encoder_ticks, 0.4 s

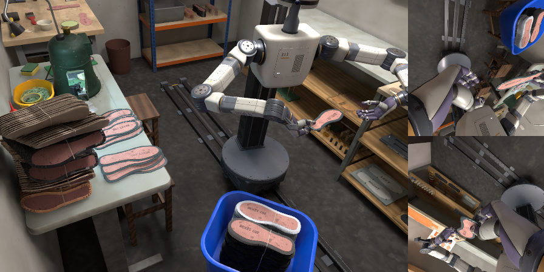R joints 63 50 -57 103 -63 68 -56, 507 -70 928, -13 99 2, 7 3 -100, 0, tips 16 40 124, 21 53 126, 4 53 124, -13 48 122, -28 50 109. L joints 76 72 -77 98 -40 84 -95, 436 230 919, -40 -92 3, -10 7 99, 39, tips 15 -20 124, 21 -74 125, 4 -74 125, -12 -74 122, -27 -77 109. Torso joints 544. Base. Camera 1361 -803 1706, -72 23 -65, 25 97 6
2769,2622,1397,3219,1330,2824,1410,0,16,40,124,21,53,126,4,53,124,-13,48,122,-28,50,109,2908,2865,1171,3160,1595,3003,971,39,15,-20,124,21,-74,125,4,-74,125,-12,-74,122,-27,-77,109,544,0,0,2048

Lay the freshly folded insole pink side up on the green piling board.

2766,2777,1370,3371,1193,2619,1712,0,20,69,110,19,35,118,5,43,120,-13,49,122,-28,50,109,2938,2867,1136,3160,1603,2998,965,40,15,-19,125,22,-74,125,4,-74,125,-12,-74,122,-27,-77,109,543,0,0,2048
